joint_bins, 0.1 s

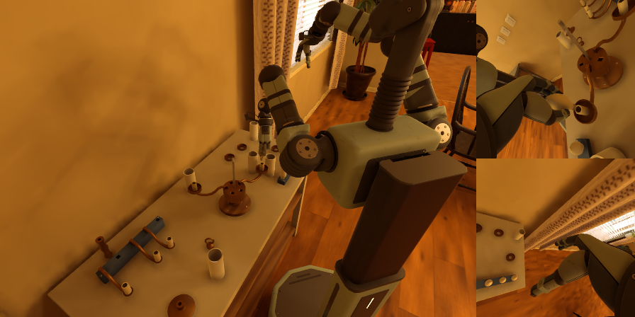R joints 148 -7 56 54 73 -38 -30, 554 -12 1332, 0 0 -100, 100 0 0, 81, tips 13 -11 103, 20 89 104, 5 90 105, -9 34 55. L joints 121 1 27 83 67 -68 127, 429 199 997, -1 0 -100, 96 -28 -1, 24, tips 13 -20 104, 20 -58 105, 5 -57 105, -9 -36 47. Torso joints 793. Base. Camera -432 515 1642, 78 -18 -60, -25 -97 -2

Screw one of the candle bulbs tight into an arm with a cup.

128 128 128 128 128 128 128 255 128 128 128 128 128 128 128 128 128 128 128 128 127 128 127 127 128 127 128 31 128 128 128 128 128 128 128 128 128 128 128 128 128 128 128 128
